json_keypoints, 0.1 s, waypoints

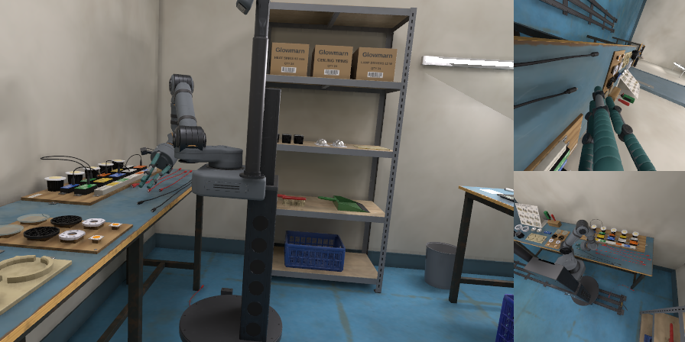R 343 110 843, 16 85 -50, -81 40 43, 24. Base. Camera -142 1400 1124, 5 -99 -16, -100 -6 6
{"arm": {"points": [324.3, 8.0, 903.5, 360.8, 101.2, 833.7, 325.0, 119.0, 852.7]}, "base": [0.0, 0.0, 0.000]}

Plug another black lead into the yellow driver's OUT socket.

{"arm": {"points": [331.1, 3.1, 889.7, 366.3, 95.6, 818.3, 330.4, 113.3, 837.3]}, "base": [0.0, -0.6, 0.000]}
